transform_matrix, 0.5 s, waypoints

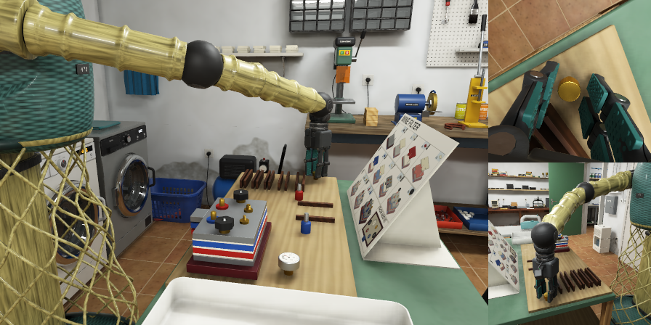R 876 267 904, 0 -1 -100, 66 -75 1, 37. Base. Camera 793 -949 1266, -14 95 -27, 99 14 0
matrix: 0.749 0.663 -0.002 0.876 0.663 -0.749 -0.009 0.267 -0.007 0.006 -1.000 0.904; gripper: 0.037
base: 0.000 0.000 0.000

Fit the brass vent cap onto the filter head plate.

matrix: 0.749 0.663 -0.001 0.877 0.663 -0.749 -0.009 0.267 -0.007 0.006 -1.000 0.910; gripper: 0.000
